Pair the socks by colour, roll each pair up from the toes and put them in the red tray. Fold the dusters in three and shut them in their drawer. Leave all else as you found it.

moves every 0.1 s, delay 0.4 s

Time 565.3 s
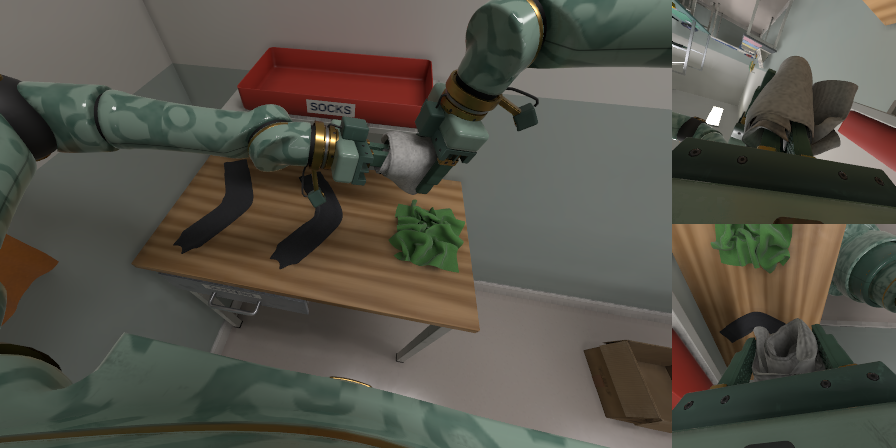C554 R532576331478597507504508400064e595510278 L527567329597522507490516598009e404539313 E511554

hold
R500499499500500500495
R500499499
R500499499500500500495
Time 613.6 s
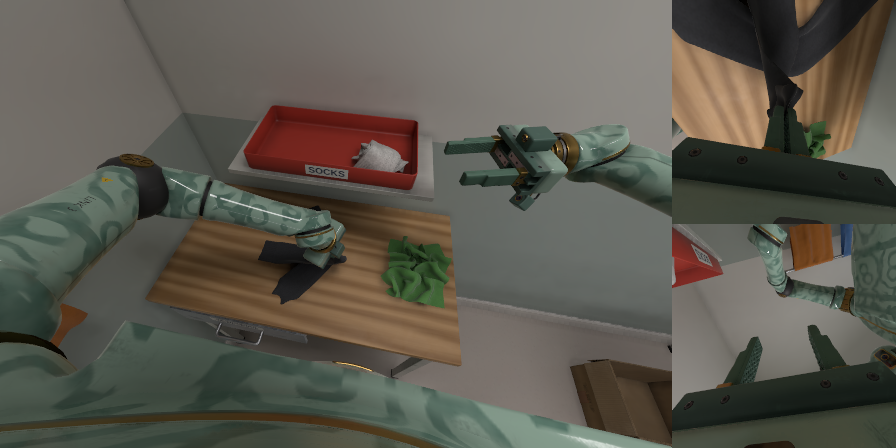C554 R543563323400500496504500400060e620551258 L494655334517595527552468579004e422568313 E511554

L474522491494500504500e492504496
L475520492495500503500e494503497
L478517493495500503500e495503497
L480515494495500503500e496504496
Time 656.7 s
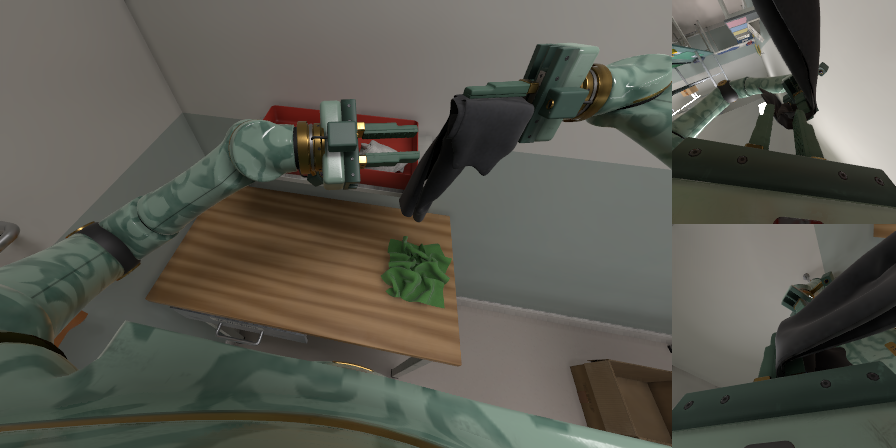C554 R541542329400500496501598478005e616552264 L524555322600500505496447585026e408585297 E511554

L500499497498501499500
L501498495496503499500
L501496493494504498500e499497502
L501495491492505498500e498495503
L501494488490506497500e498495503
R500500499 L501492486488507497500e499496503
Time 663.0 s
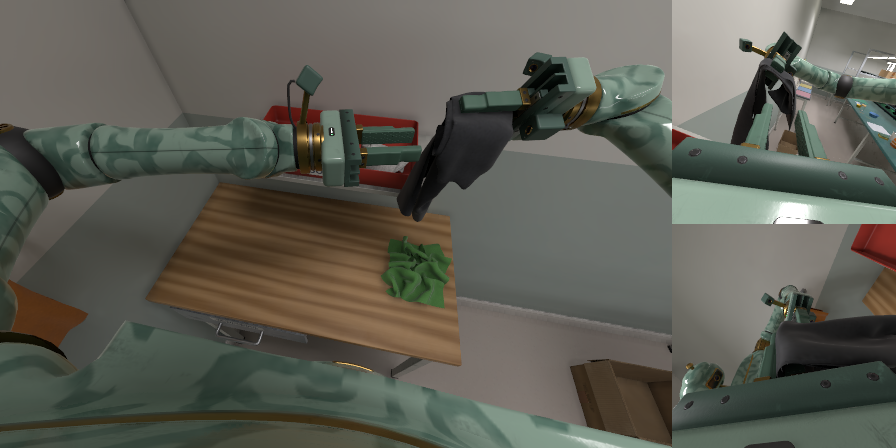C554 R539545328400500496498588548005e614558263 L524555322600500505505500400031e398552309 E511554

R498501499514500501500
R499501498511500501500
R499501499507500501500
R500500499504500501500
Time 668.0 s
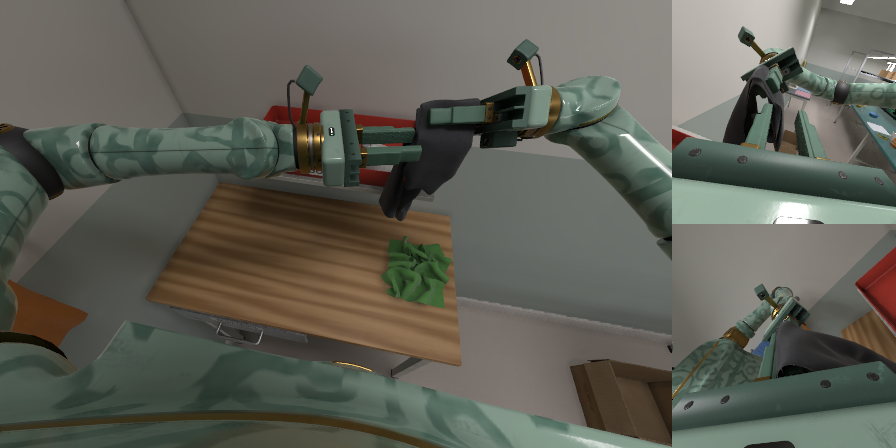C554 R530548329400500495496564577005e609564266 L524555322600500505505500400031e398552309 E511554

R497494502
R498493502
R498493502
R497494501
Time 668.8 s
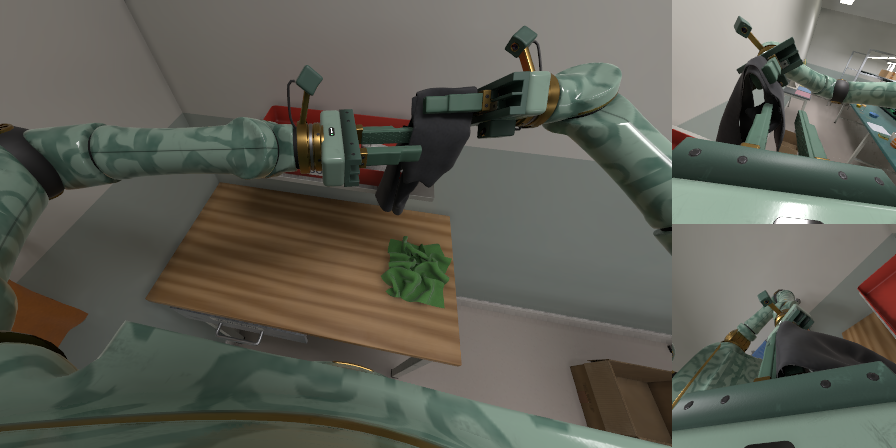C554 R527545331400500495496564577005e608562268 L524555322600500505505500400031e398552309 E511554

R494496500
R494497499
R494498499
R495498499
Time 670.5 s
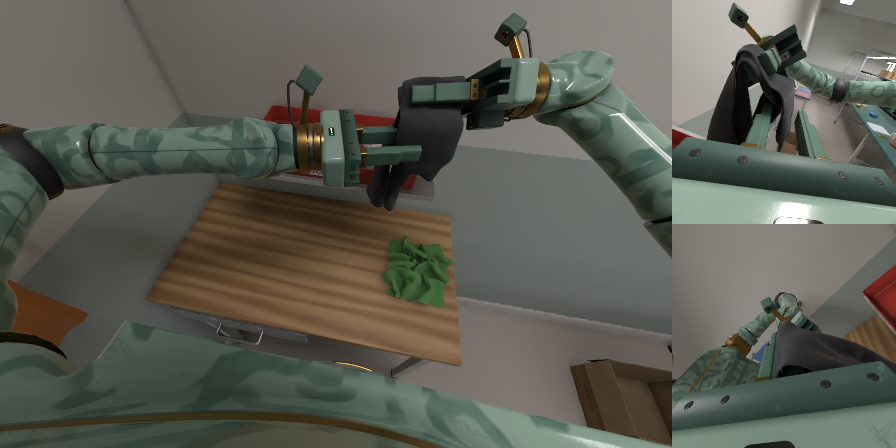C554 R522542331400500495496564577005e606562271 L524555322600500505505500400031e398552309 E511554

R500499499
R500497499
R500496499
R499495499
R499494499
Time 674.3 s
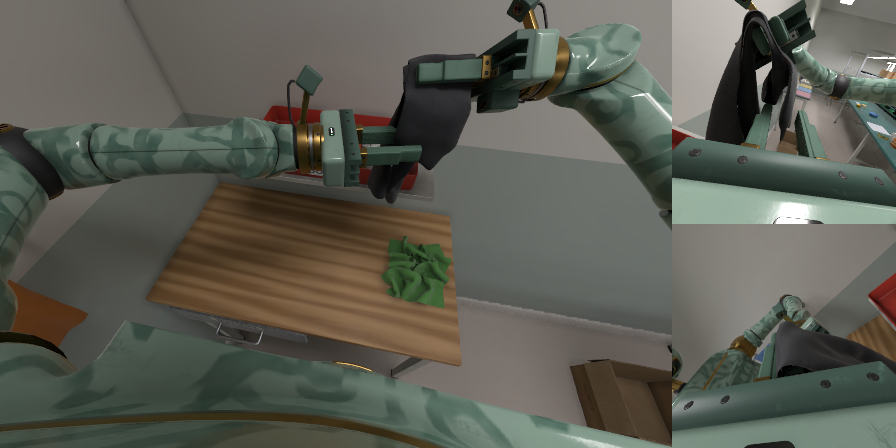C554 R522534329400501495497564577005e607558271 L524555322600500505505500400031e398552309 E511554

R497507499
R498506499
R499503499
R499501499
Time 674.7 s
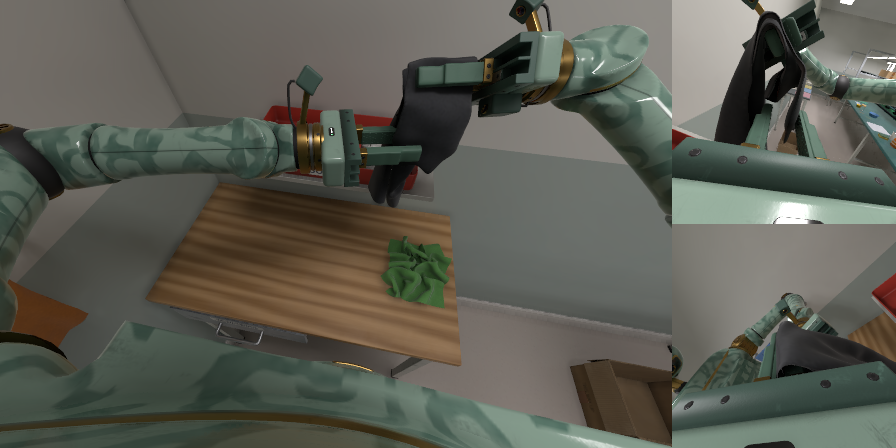C554 R521535326400501496497564577005e608559270 L524555322600500505505500400031e398552309 E511554

hold
hold
hold
hold
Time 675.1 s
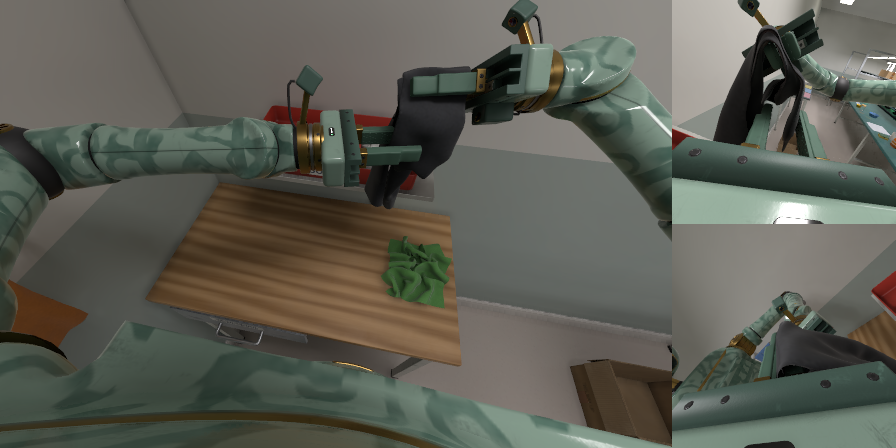C554 R521537326400501495497564577005e608560269 L524555322600500505505500400031e398552309 E511554

hold
hold
hold
hold
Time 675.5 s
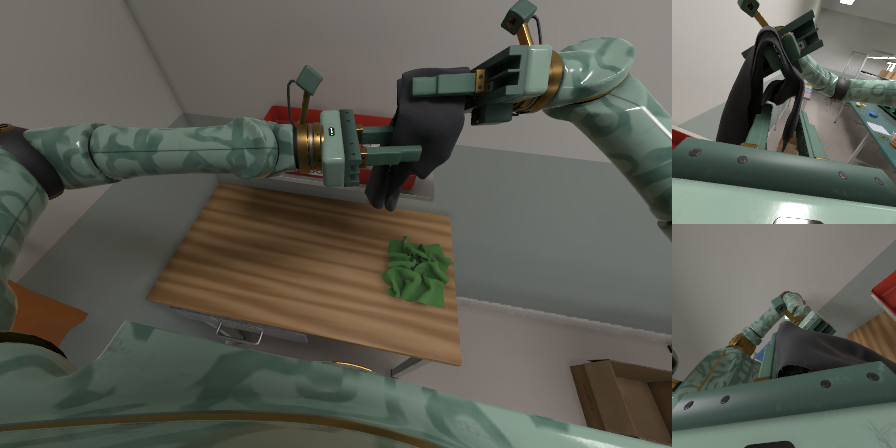C554 R520537326400501495497564577005e608560269 L524555322600500505505500400031e398552309 E511554

hold
hold
hold
hold
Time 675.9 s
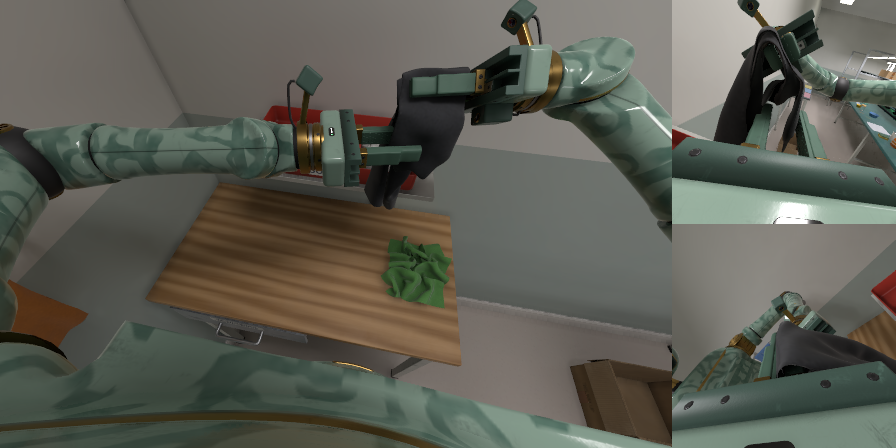C554 R520537326400501495497564577005e608560269 L524555322600500505505500400031e398552309 E511554

hold
hold
R500498498500500500510e502497499
R500497497500500500515e503497498
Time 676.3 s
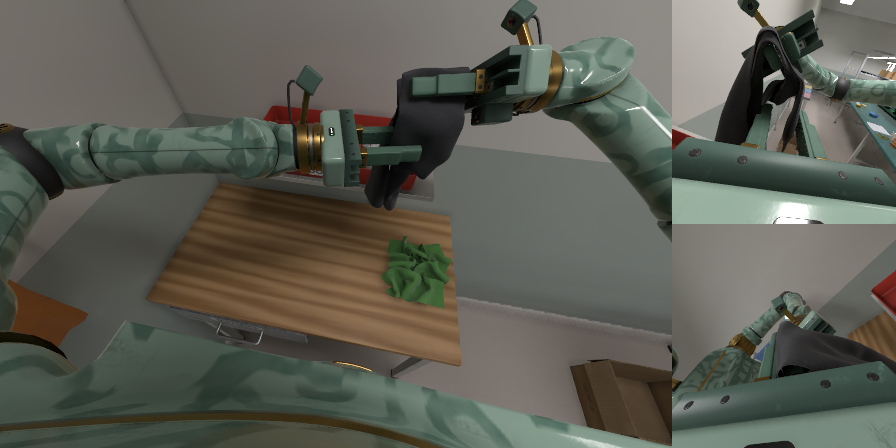C554 R520537326400501495497564577005e608560269 L524555322600500505505500400031e398552309 E511554

R500496496e503497498
R501495496500500500504
R501494497
R500494497
R499495498
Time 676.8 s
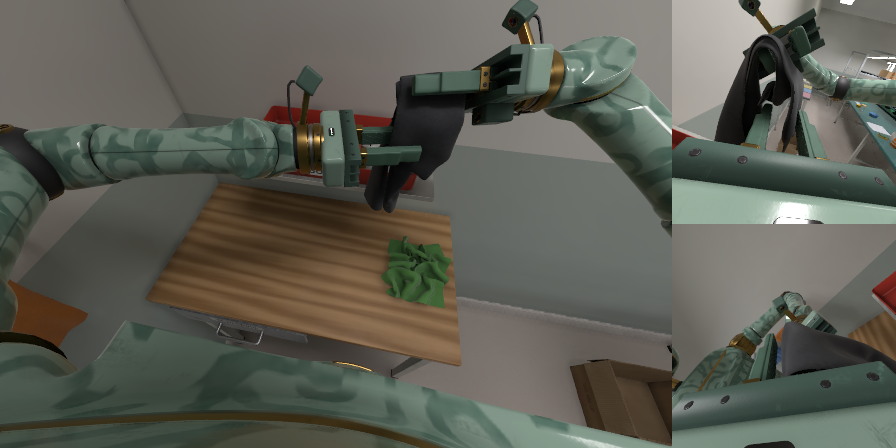C554 R520537326400501495497564577020e609559269 L524555322600500505505500400031e398553309 E511554

R500496499
hold
hold
hold
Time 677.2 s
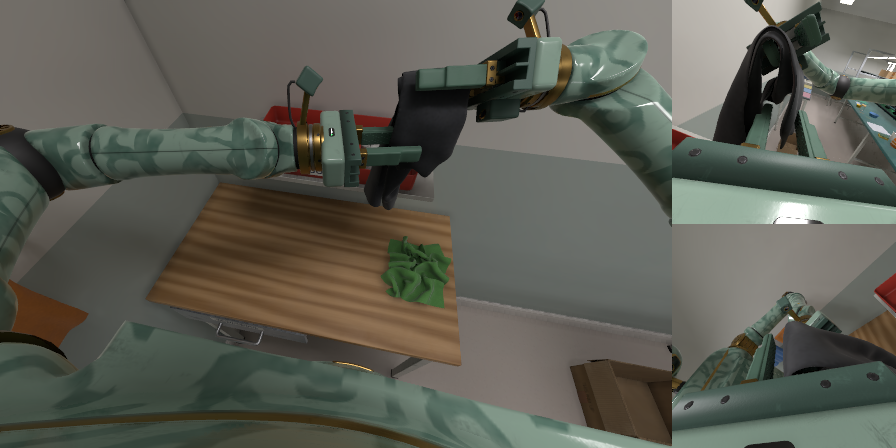C554 R521535324400501495497564577024e609558269 L524555322600500505505500400031e398553309 E511554

hold
hold
hold
hold
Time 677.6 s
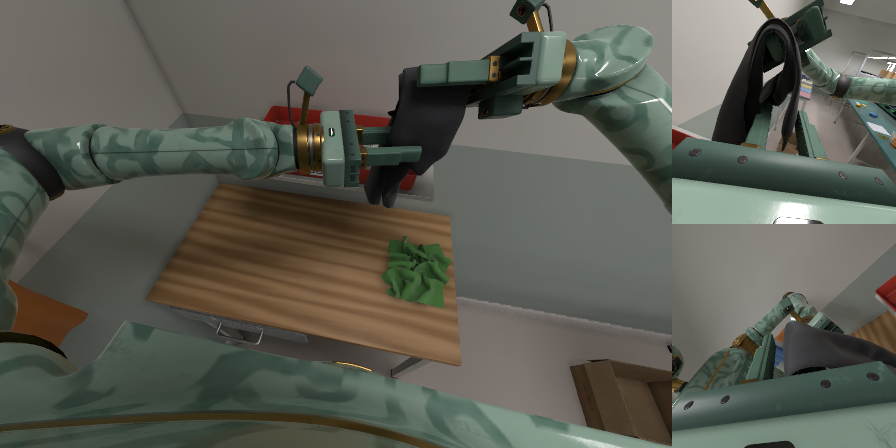C554 R521534324400501495497564577024e609558269 L524555322600500505505500400031e398553309 E511554

hold
hold
R501499500
R504499500
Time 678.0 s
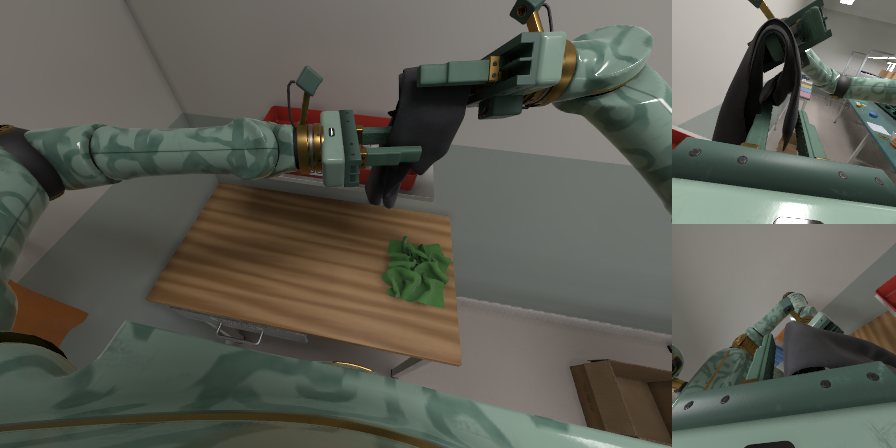C554 R521534324400501495497564577024e609558269 L524555322600500505505500400031e398553309 E511554

R507499500501500501500
R509499500
R510499501
R511499502
R512499502
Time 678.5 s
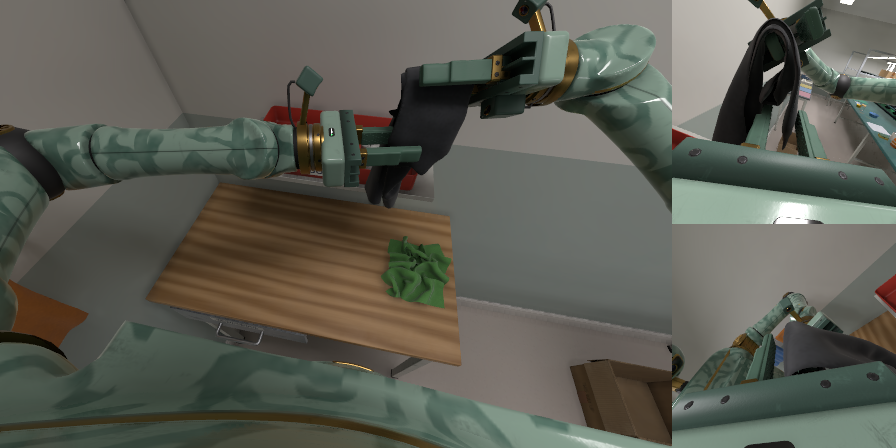C554 R522534325400500495497564577024e610558268 L524555322600500505505500400031e398553309 E511554

R512500502
R512503502
R511505503
R510507503
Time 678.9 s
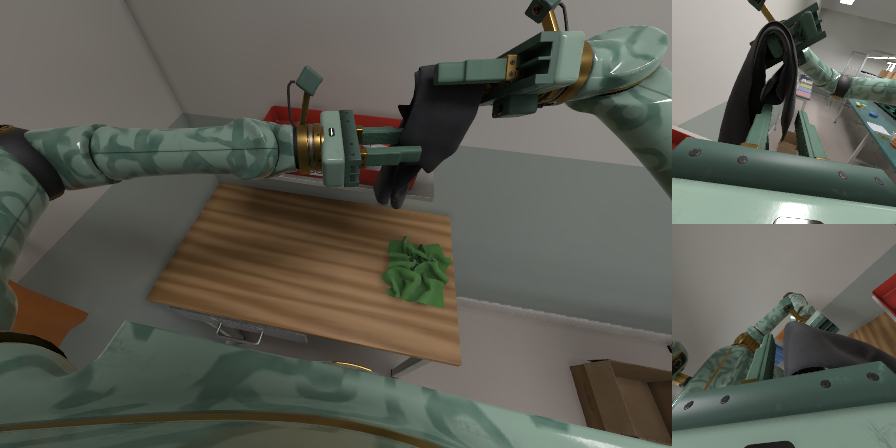C554 R527534325400500495496563577024e611558267 L524555322600500505505500400031e398553309 E511554

R509508502
R507509502
R505509502
R504510502
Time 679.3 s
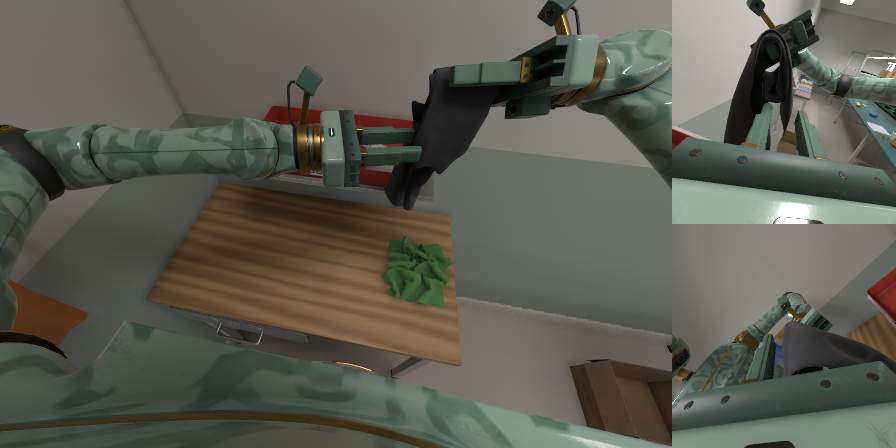C554 R532535326400500495496563577024e612558266 L524555322600500505505500400031e398553309 E511554

R503511502
R502510501
R501509501
R500507500
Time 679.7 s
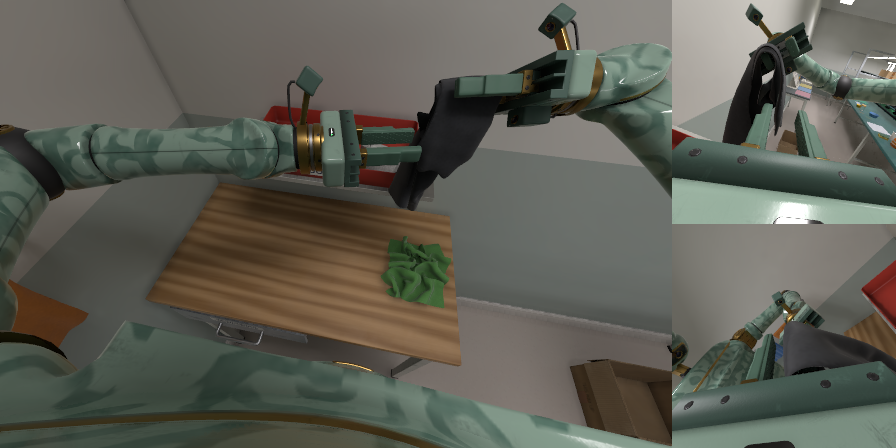C554 R534540328400500496496563577024e612559265 L524555322600500505505500400031e398553309 E511554

R500505500
R500503500
hold
hold
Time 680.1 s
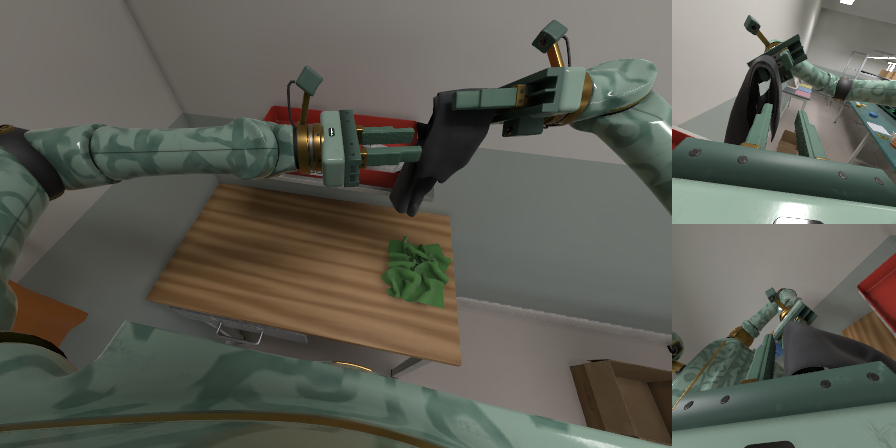C554 R535544328400500495496563577024e612561265 L524555322600500505505500400031e398553309 E511554

hold
hold
hold
hold
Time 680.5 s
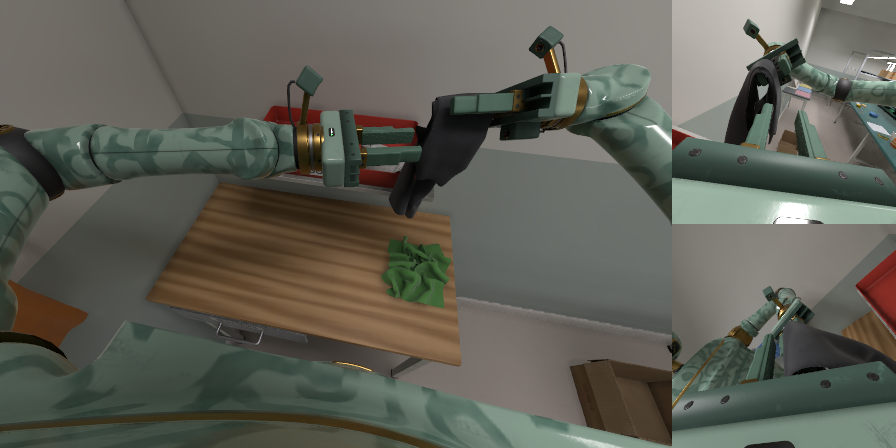C554 R535545328400500496496563577024e612561265 L524555322600500505505500400031e398553309 E511554

hold
hold
hold
hold
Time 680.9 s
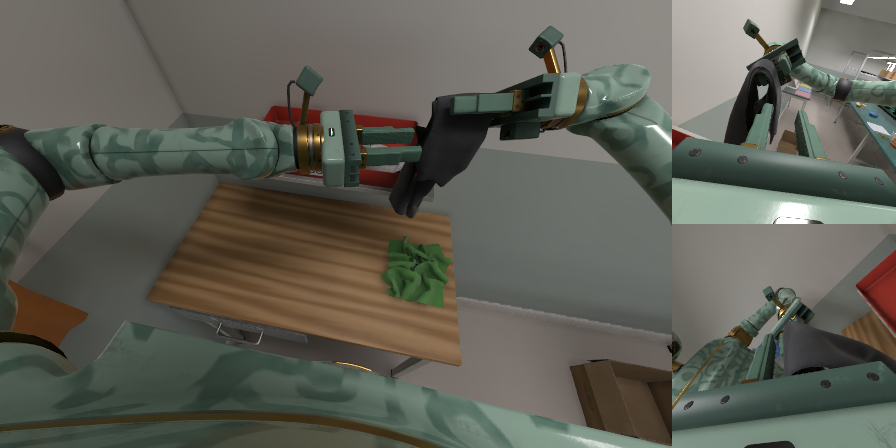C554 R535545328400500495496563577024e612561265 L524555322600500505505500400031e398553309 E511554

hold
R499499497
R499499496
R499499494
R498499494499500501500
R497499494
R497500495
R495500496
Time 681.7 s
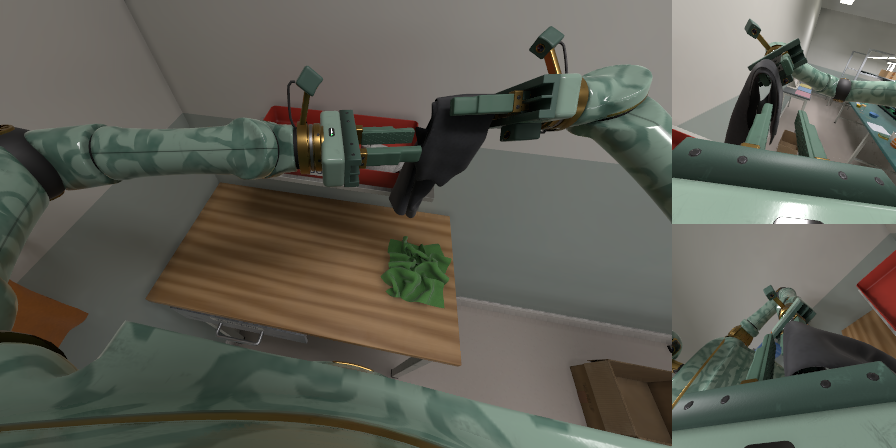C554 R535544327400500496496563577024e612562264 L524555322600500505505500400031e398553309 E511554

R494500498
R494500499
R495500499
R497499499
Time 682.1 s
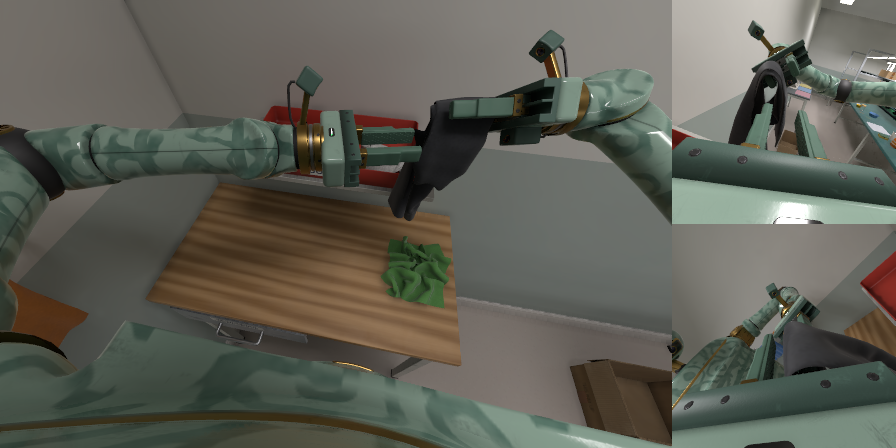C554 R533544325400499496496564577024e613562263 L524555322600500505505500400031e398553309 E511554

hold
hold
hold
hold
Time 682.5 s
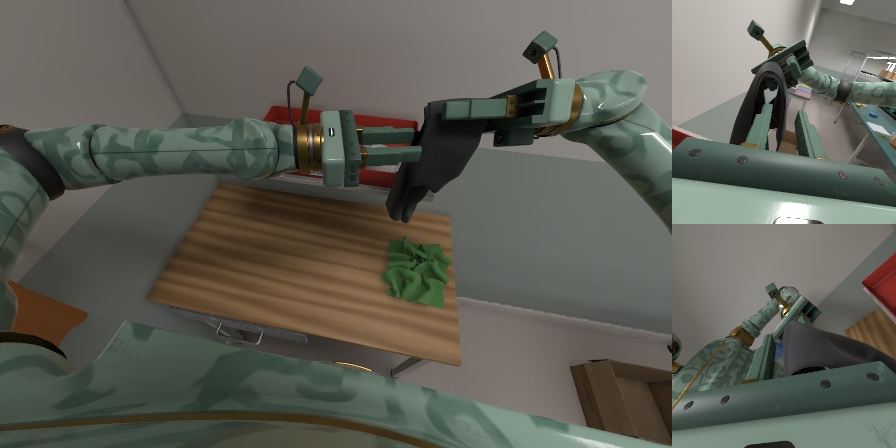C554 R531545325400499495496564577024e612563263 L524555322600500505505500400031e398553309 E511554

hold
hold
hold
hold
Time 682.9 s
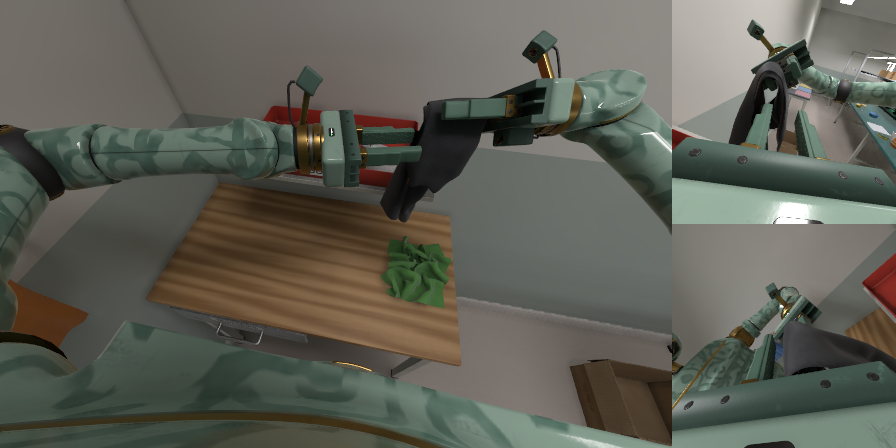C554 R531544325400499495496564577024e612563263 L524555322600500505505500400031e398553309 E511554

hold
hold
hold
R498500499
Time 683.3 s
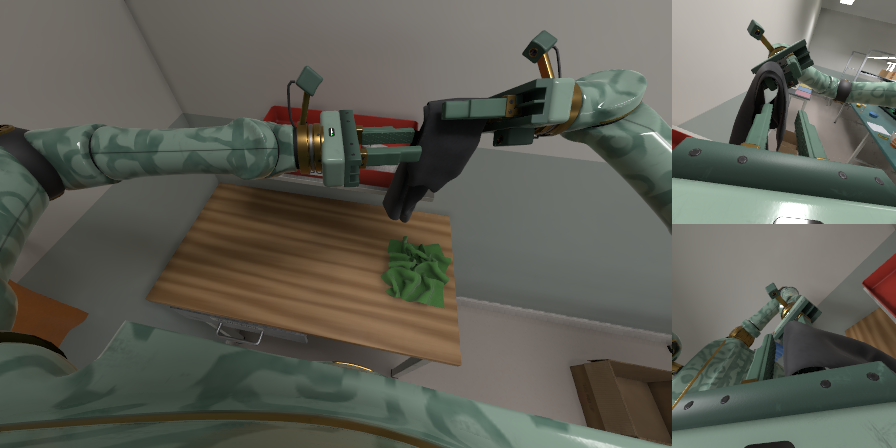C554 R531544325400499495496564577024e612563263 L524555322600500505505500400031e398553309 E511554

R495500499
R493500499500500499500
R493500499
R493500498
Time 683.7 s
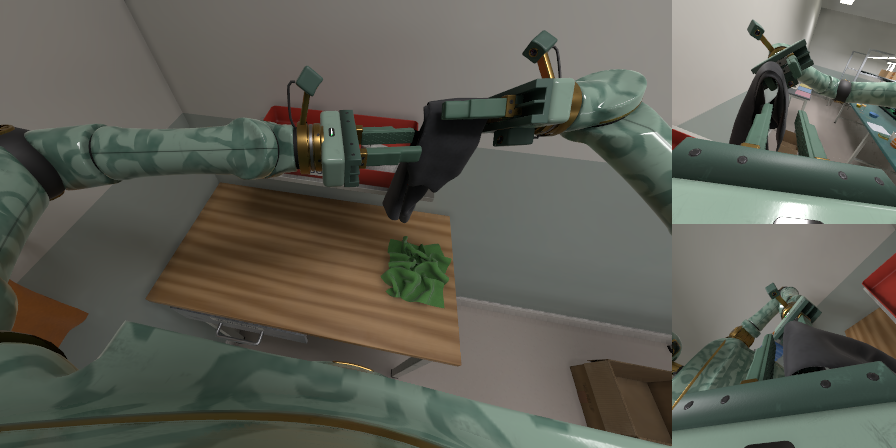C554 R531544325400499495496564577024e612563263 L524555322600500505505500400031e398553309 E511554

R493500498501500500500
R494500498
R495500499
hold
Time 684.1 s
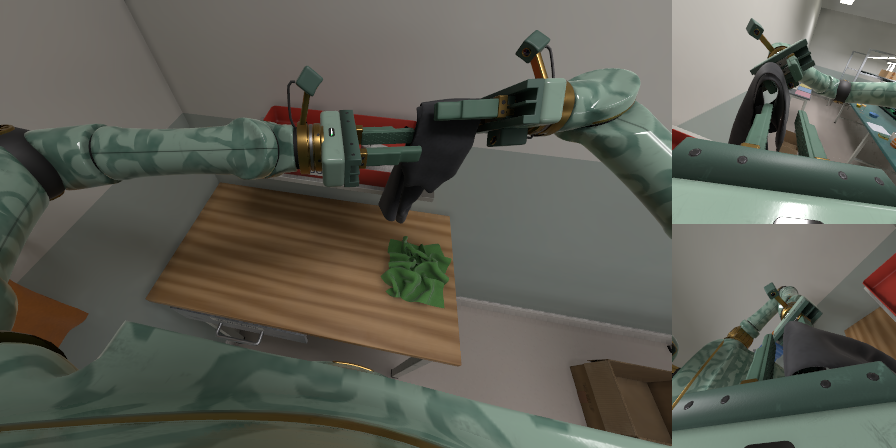C554 R528545325400500496497564577024e611563264 L524555322600500505505500400031e398553309 E511554

hold
hold
hold
hold
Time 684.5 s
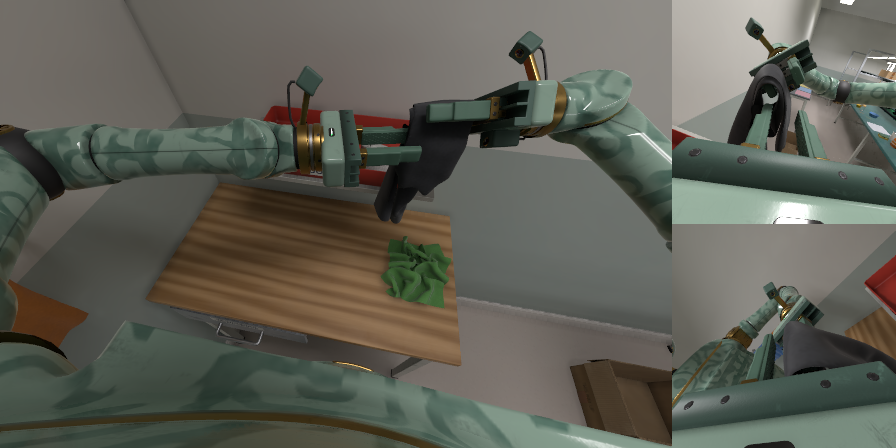C554 R526545324400500495496563577024e611563264 L524555322600500505505500400031e398553309 E511554

hold
hold
hold
hold
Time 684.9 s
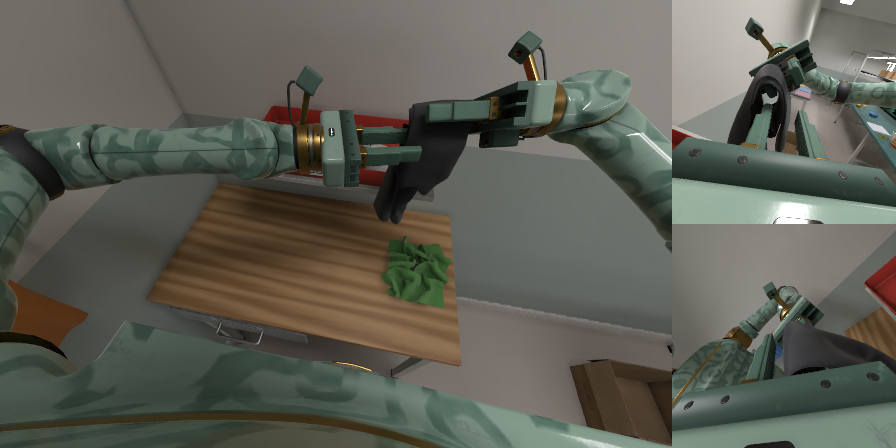C554 R526545324400500495496563577024e611563264 L524555322600500505505500400031e398553309 E511554

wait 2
R499501500500500500497
R498502502
R498502502499500500497
R498502502
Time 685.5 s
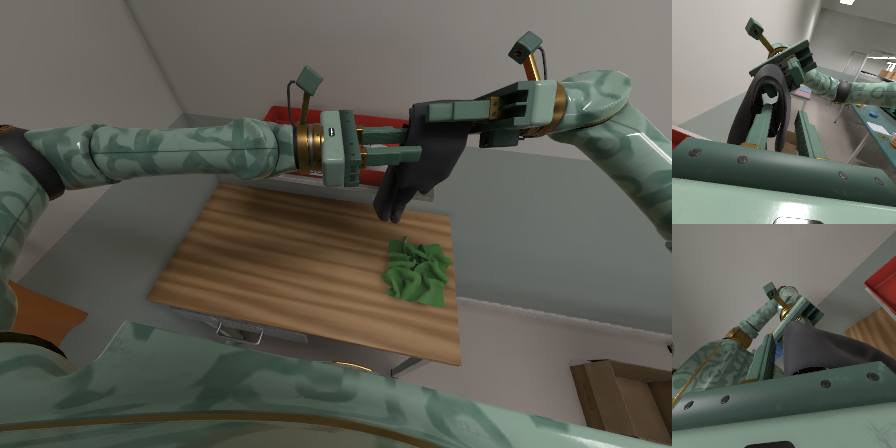C554 R526545325400500495496563577024e611563264 L524555322600500505505500400031e398553309 E511554

R498502502500500500497
R498502502
R499501501500500500497
hold
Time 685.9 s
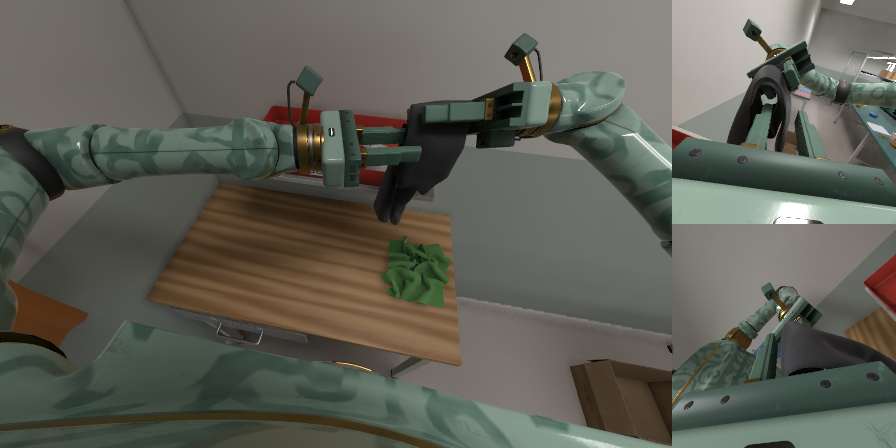C554 R526546325400500495496564577019e610564265 L524555322600500505505500400031e398553309 E511554

R500499500500500500497
hold
R499499499500500500497
R497498499
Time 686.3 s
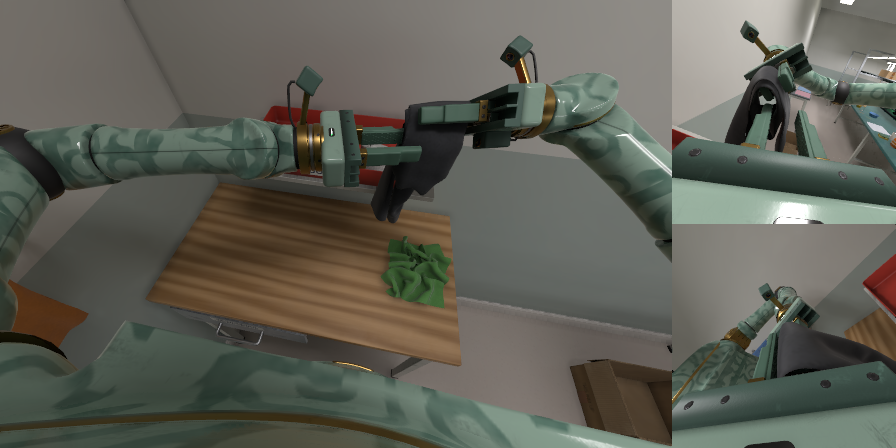C554 R525546326400500495496564577013e609564266 L524555322600500505505500400031e398553309 E511554

R496497499500500500497
R496497498
R496497498
R496497499
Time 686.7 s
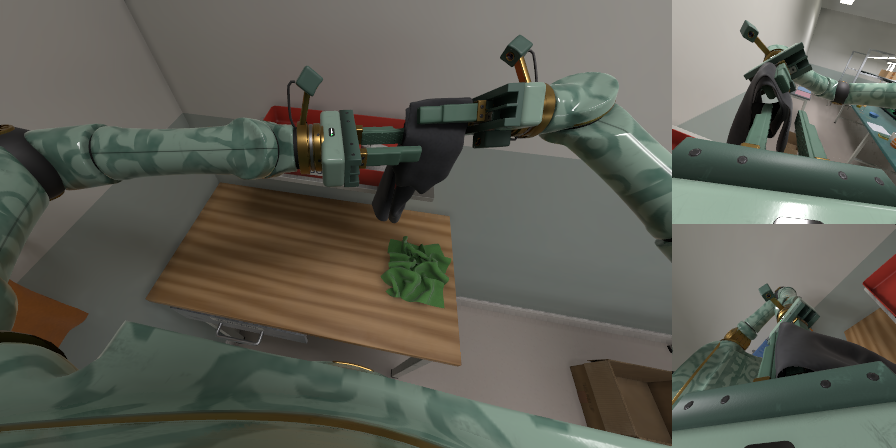C554 R525546326400500495496564577005e609564266 L524555322600500505505500400031e398553309 E511554

R496497499
R497497499501500500507
R498498499
R499499499500500500507
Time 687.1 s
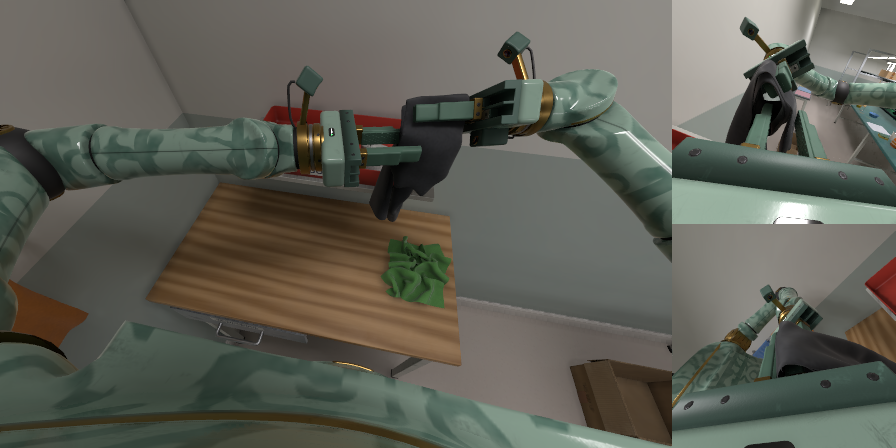C554 R523545326400500495496564577004e609564267 L524555322600500505505500400031e398553309 E511554

hold
hold
hold
hold
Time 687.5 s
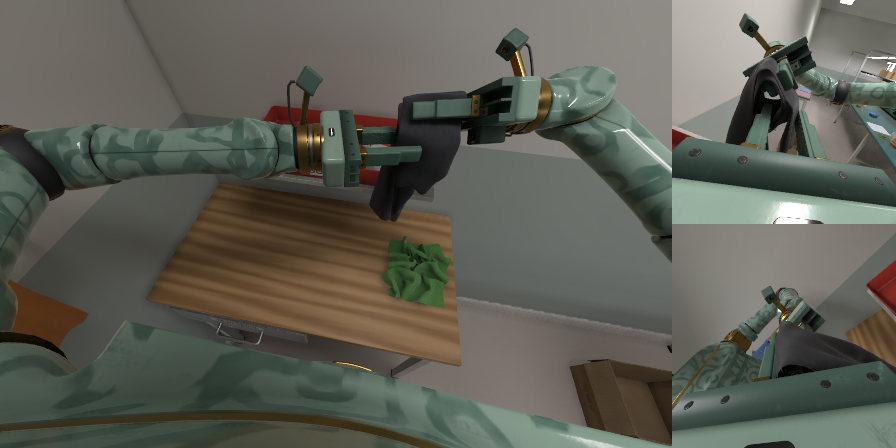C554 R522544326400500495496564577005e608564267 L524555322600500505505500400031e398553309 E511554

hold
hold
hold
hold
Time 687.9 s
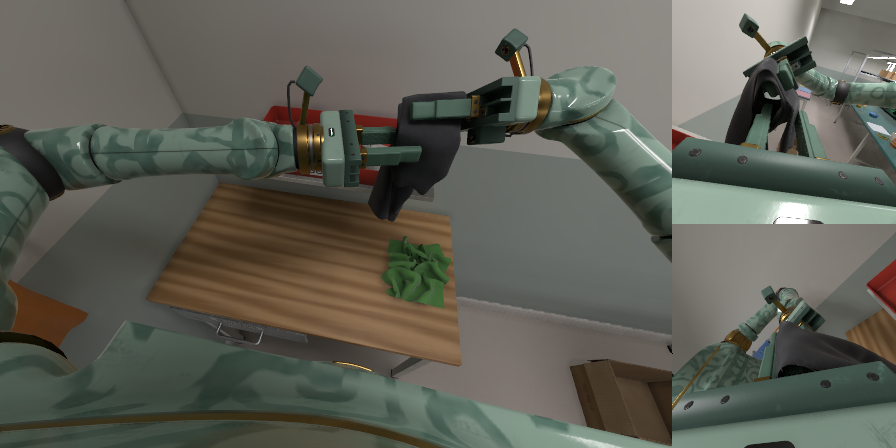C554 R522544326400500495496564577005e608564267 L524555322600500505505500400031e398553309 E511554

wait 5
R500498500498500500500
R500497500496500500500
R499496500494501499500
R498495500493501499500
R499494499492500500500
R499494499492500500500
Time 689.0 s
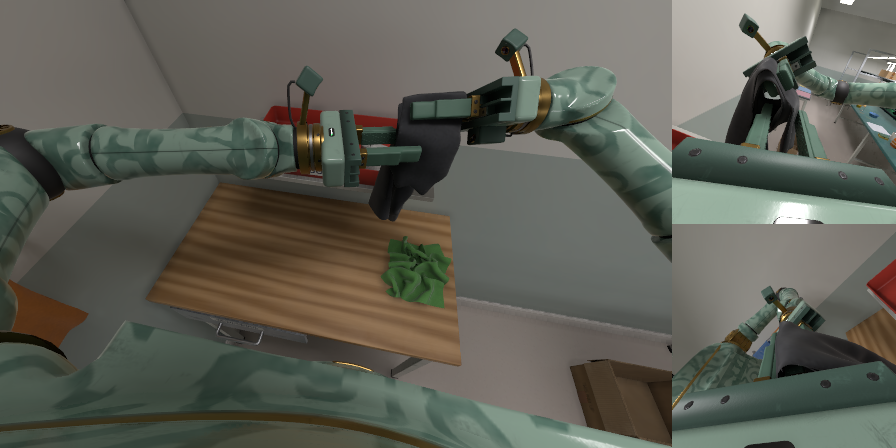C554 R522544326400500495496565576005e608563267 L524555322600500505505500400031e398553309 E511554

R499494500492500499500
R498494500492500499500
R498495500493500500500
R499496499495500500500
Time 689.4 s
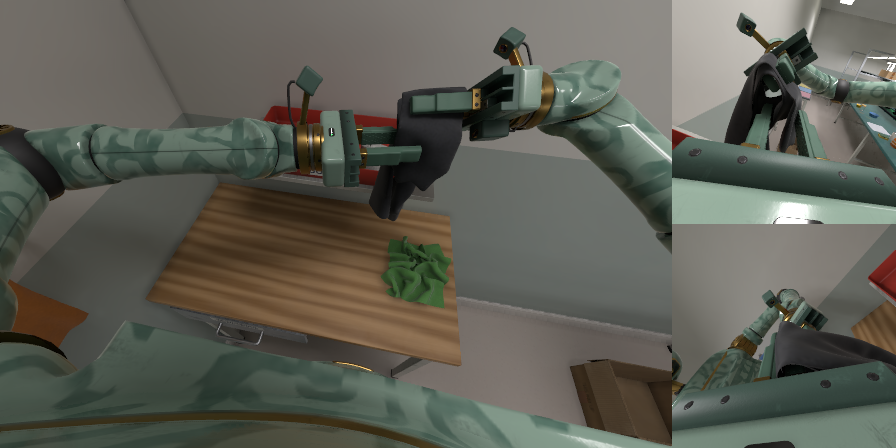C554 R522542326400500496497573568005e609562267 L524555322600500505505500400031e398553309 E511554

hold
R500498499
hold
hold
